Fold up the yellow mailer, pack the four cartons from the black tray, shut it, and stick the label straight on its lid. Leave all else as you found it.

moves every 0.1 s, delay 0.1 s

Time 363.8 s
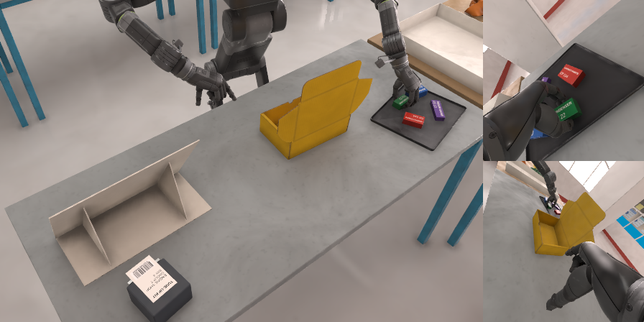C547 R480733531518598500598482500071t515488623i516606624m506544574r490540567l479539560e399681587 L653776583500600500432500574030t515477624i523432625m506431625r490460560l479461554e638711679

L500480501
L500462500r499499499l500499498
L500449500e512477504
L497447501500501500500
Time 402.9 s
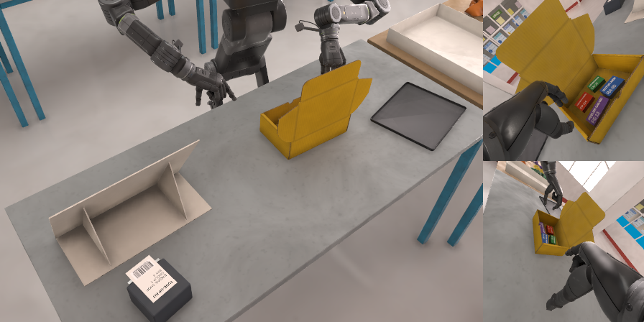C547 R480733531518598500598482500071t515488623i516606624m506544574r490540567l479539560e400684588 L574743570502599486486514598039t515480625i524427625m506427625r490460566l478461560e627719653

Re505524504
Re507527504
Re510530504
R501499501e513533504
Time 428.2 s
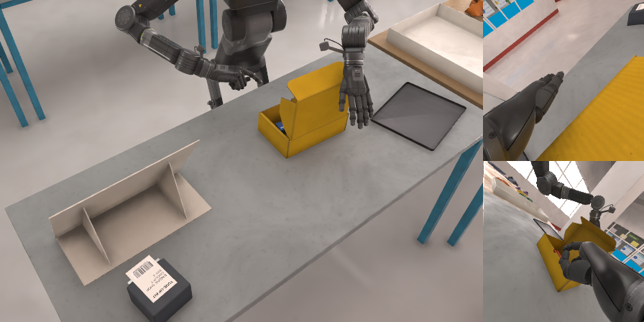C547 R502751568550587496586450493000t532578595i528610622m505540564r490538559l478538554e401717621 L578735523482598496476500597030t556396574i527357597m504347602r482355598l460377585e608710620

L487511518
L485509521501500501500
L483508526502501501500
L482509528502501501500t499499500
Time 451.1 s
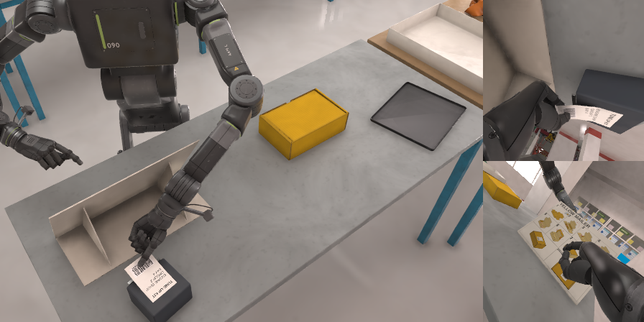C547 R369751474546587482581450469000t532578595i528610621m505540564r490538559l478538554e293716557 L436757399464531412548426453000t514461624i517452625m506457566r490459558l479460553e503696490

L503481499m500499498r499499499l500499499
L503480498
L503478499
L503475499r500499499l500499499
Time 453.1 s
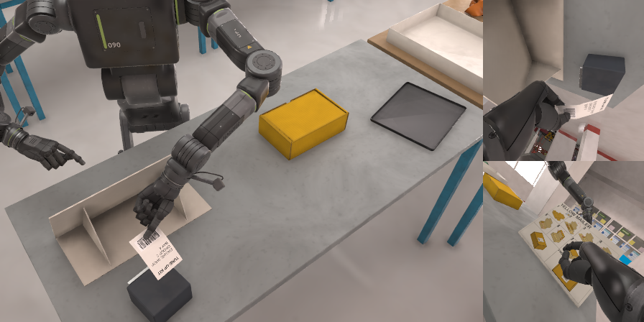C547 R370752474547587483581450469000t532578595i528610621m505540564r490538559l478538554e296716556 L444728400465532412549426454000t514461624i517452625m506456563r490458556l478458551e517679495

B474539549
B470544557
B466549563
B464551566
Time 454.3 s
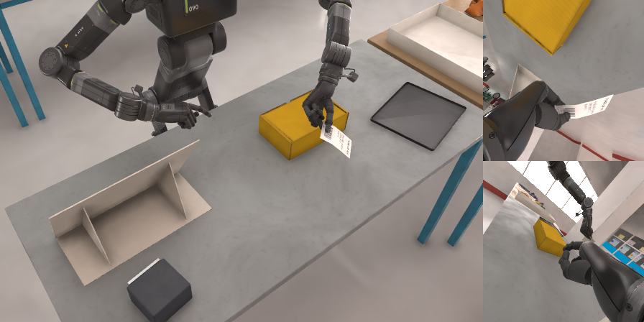C547 R463751521549587508586451515000t532578595i528610621m505540564r490538559l478538554e355716552 L564728495514531406566426486000t515461624i517451625m506455563r490457556l478458551e577679610

B492513515
hold
hold
hold
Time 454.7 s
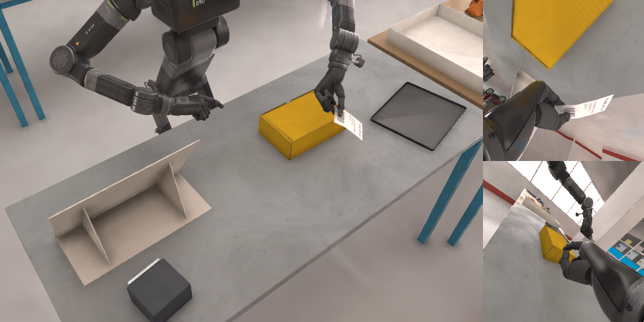C547 R471751529548587511585451520000t532578595i528610621m505540564r490538559l478538554e362716554 L573728508519531407566426489000t515461624i517451625m506455563r490457556l478458551e580679624

hold
hold
hold
Rt501500500i501501500
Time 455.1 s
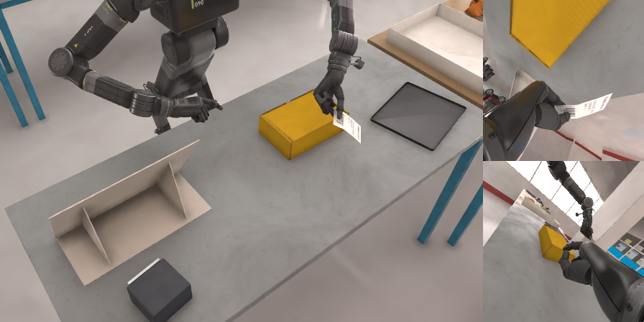C547 R470751528548587511585450520000t532578595i528610621m505540564r490538559l478538554e361716554 L572728507519531407566426489000t515461624i517451625m506455563r490457556l478458551e580679623

Rt508504499i500509496m500498512r500499503
Rt517511495i499516491m500512545r500500528l500498511 L499499500
Rt520517488i498526482m499563560r497534559l495511539
Rt514521481i498520484m499608527r493592545l485554547
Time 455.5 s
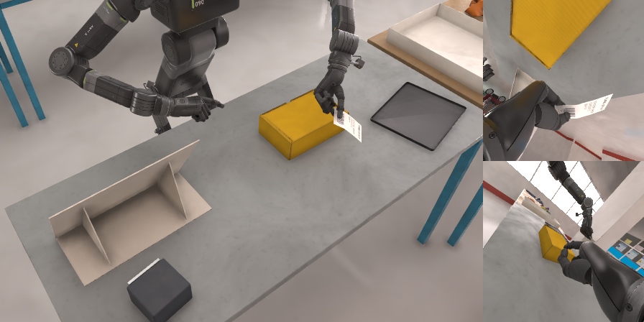C547 R470751528548587511585450520000t541582594i528619617m505538582r490535567l478536557e361716554 L572728507519531407566426489000t515461624i517451625m506455563r490457556l478458551e580679623

Rt504517483m499592495r493601509l479580521
Rt499509489i500505494r496564483l486570490 Lt504483493i503514494
Rt499502497i500505495m500512491l496530485 Lt504484493i503513494
Ri500504496m500508493r500508493l502509493 Li503514494
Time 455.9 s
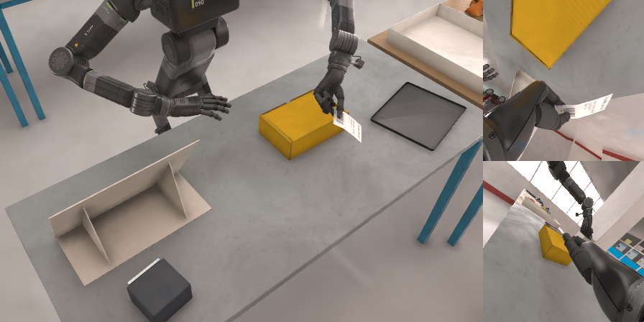C547 R470751528548587511585450520022t556603575i526639602m504642612r483629611l460602601e361716554 L572728507519531407566426489000t515461624i517451625m506455563r490457556l478458551e580679623

R505499500500500501500t501500501m500506494l501505495 L498500507500503500500t504485493i503513494
R518498499499500504500t500500501r500505496 L493502521500509500500t503484494i502514494
R530497497498500507500r500503497 L489505533499515500500i501515493
R535495497497500509500m500501499 L487506538499518500500i498516493
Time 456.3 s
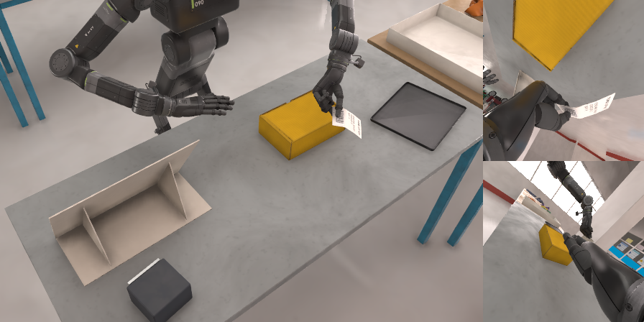C547 R473751528546588511586452520029t556604574i527643597m504653603r483643599l460622586e363716551 L571729510515531406565426485000t516459623i522451625m506455563r490457556l478458551e581680626

R536495496497500509500 L487507539499519501500t507485495i503515494
R535496496498500508500 L486506538499519501500
R535496496498500508500t500500499 L484506538500519500500
R534496497497500508500 L484505537500519500500t507483494i502515494
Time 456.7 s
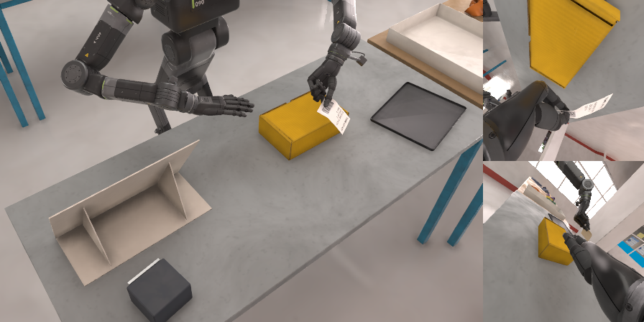C547 R487750525535593508591464521030t556604575i527644597m504654602r483645598l460623585e376719538 L565732526490530405560426470000t513460623i518452625m506455563r490457556l478458551e584685639

R534496497497500508500 L485505536499519500500
R534496496498500508500 L485506537499519501500
R534496496498499508500 L485506537500518501500
R534496497497499508500 L485506537500518500500
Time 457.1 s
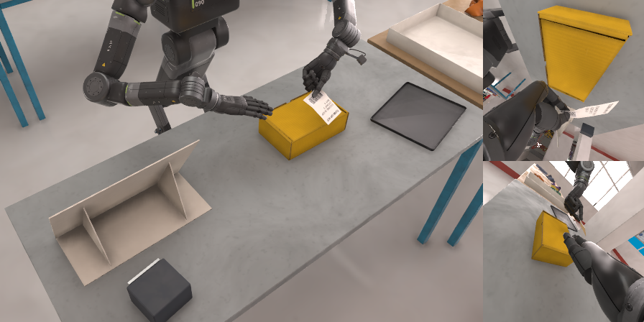C547 R501750523523597506595476523030t555604574i527644597m504654602r483645598l460623585e394724531 L558734541465529411550426456000t514460624i518452625m506455563r490457556l478458551e585687649

R529497498497500507500 L487505531499516500500
R516497499 L492503518
R504498500500500501500 L496500506500503500500t508483493
hold
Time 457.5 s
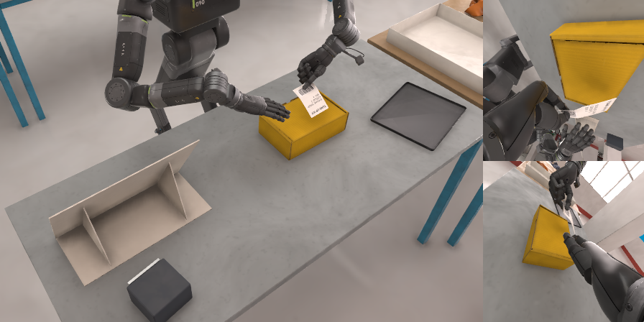C547 R512749522514599503596486524030t556604574i527644597m504654602r483645598l460623585e410724526 L553737553449529419541425447000t514460624i518451625m506455563r490457556l478458551e585688655

hold
hold
hold
R498499501
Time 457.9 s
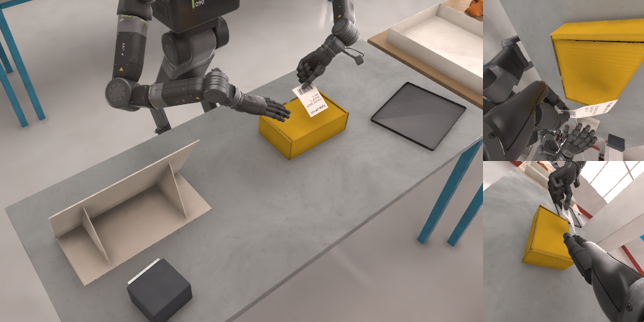C547 R512749522513599503596486524030t556604574i527644597m504654602r483645598l460623585e410724526 L552737553448529420540425447000t514460624i518451625m506455563r490457556l478458551e585688655

R497499501 L499499499
L498499499
Lt509483494
R499499500
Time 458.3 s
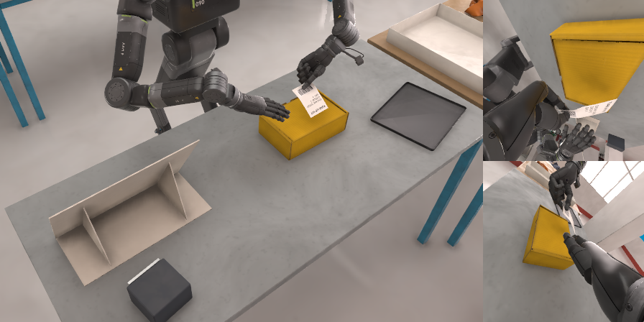C547 R512749522513599503596486524030t556604574i527644597m504654602r483645598l460623585e409724526 L552737553448529420540425447000t514460624i518451625m506455563r490457556l478458551e585688654

hold
hold
L499505501502500504500
L499512501504499509500
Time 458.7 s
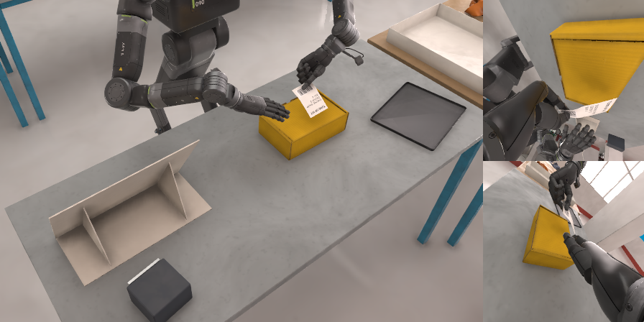C547 R512749522513599503596486524030t556604574i527644597m504654602r483645598l460623585e409724526 L552737553448529420540425447000t514460624i518451625m506455563r490457556l478458551e585688654

L499516500504499510500
L500516500503499508500t510483493
L499515501
R500499502 L499513502
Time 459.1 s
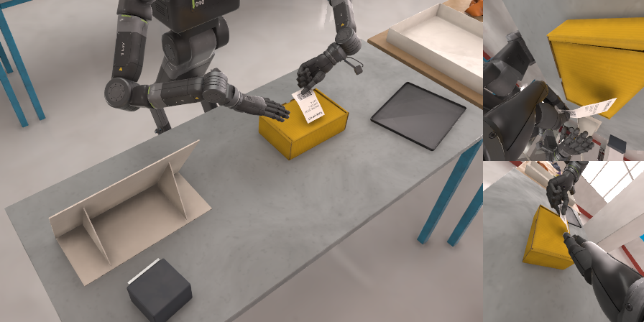C547 R512749522513599503596486524030t556604574i527644597m504654602r483645598l460623585e409724526 L552743553445527421549434444000t514460624i518451625m506455563r490457556l478458551e584693652

R512502508499498501500 L497512503500500500500
R529505516499496503500 L496511504
R540507521498495505500 L496511505
R542507522498495505500 L497511505
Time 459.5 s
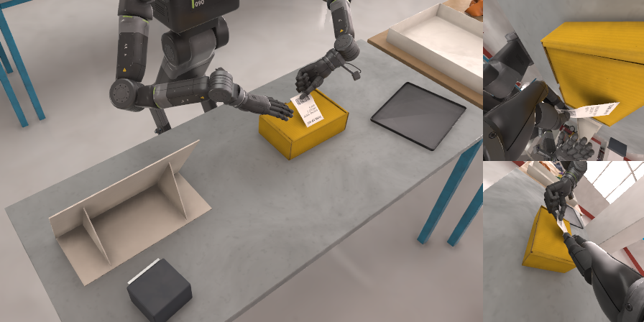C547 R517750524512599503596488526030t556604574i527644597m504654602r483645598l460623585e416725526 L551748554445526421550435444000t515460624i518451625m506455563r490457556l478458551e583695652

R534513518498496504500 L497510505e500501501
R522519513499498502500 L497509504
R510516507500499501500 L497505502
R502507503
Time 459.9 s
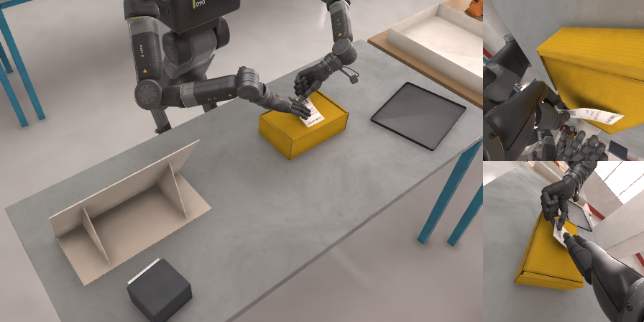C547 R531756531505600502595495532030t556604574i527644597m504654602r483645598l460623585e432726528 L551753555445526421550435444000t515460624i518451625m506455563r490457556l478458551e583696652

R499500500
L499499500
hold
hold
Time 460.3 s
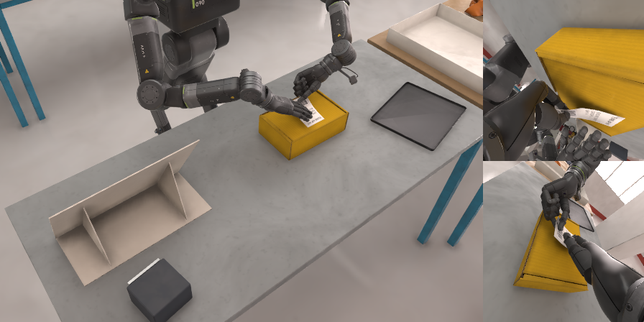C547 R532758532505600502595495532030t556604574i527644597m504654602r483645598l460623585e433727529 L550753555445526421550435444000t515460624i518451625m506455563r490457556l478458551e583697652

hold
L498499500
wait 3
R499509501
R498518501
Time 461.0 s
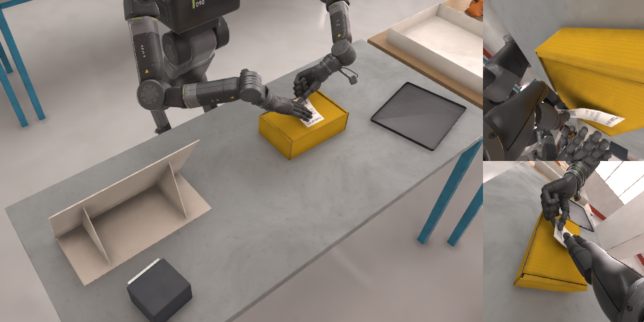C547 R532758532505600502595495532030t556604574i527644597m504654602r483645598l460623585e433727529 L550753555445526421550435443000t515460624i518451625m506455563r490457556l478458551e583697652

R498519501
R499514500
R499511500
R498511501
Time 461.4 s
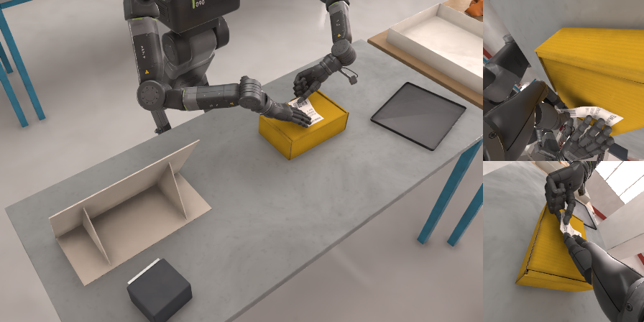C547 R532765532505600502595495532030t556604574i526644596m504654601r483645598l460623585e432729531 L550753555445526421550435443000t515460624i518451625m506455563r490457556l478458551e583697652

R498512501m500499501
R498514500m500497503
R498512500i501497503
hold
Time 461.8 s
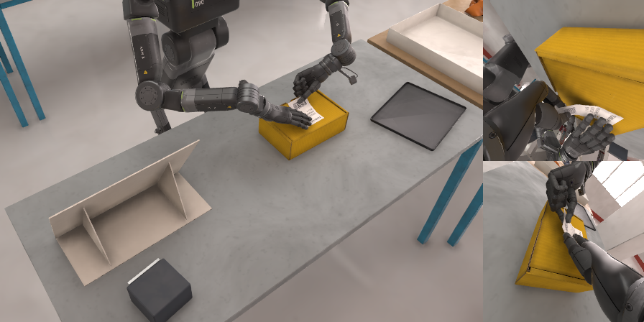C547 R532768532509600503594491532033t556604574i527647593m505657597r483647595l460623585e431730532 L550753555445527421550435443000t516460624i518451625m506455563r490457556l478458551e583697652

R498509501i500495505m500496505r499497503
Ri500496505
Ri500494507m499495506r499497504
Ri500494508m499494507 Lt504491497i501508497
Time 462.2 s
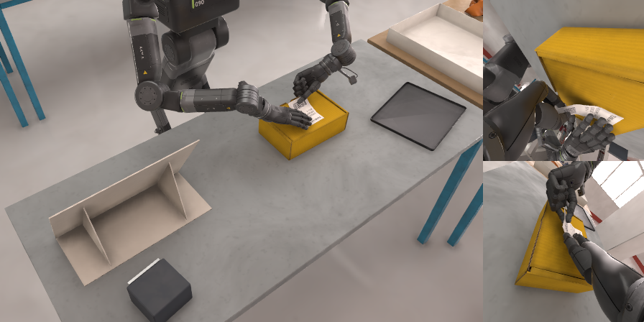C547 R533768532510599503594489532033t556604574i527646593m505657597r483646595l460623585e430730532 L550753555445527421550435443000t516461624i518451625m506455563r490457556l478458551e582697652

Rm499494508r499496505 L499498501t499500500i500499500
Ri501495507m499494508r499497504 Lt500501500
Ri501493508m499493509 Lt500502500i499499500
Ri501495506m499492510r499496504 L498498503t501502500i500498501
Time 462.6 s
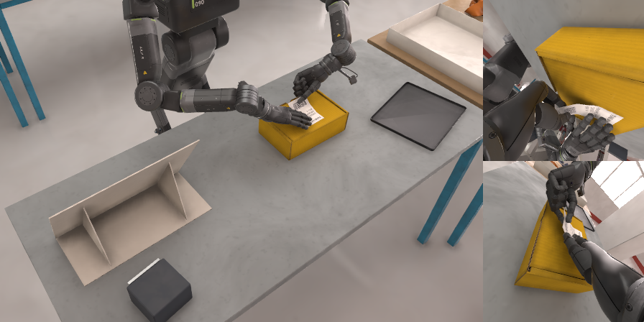C547 R533768532511599503594489532032t556604574i527646594m505657598r483646596l460623585e430730532 L550753555445527421550435444000t515462624i518450625m506455563r490457556l478458551e583697652

Rm499492509r499494506 L496498505t501503500i500497501
R497509501498500507500i501495506r499495505 L495498506t500508500i498487500m500501504r500502503l500501503
Rm498491509r498497502 L495499507t499506500i498485499m500502507r500503504
Ri500495505 L495499508t499503500i497485499m500502507r500502506l501502506
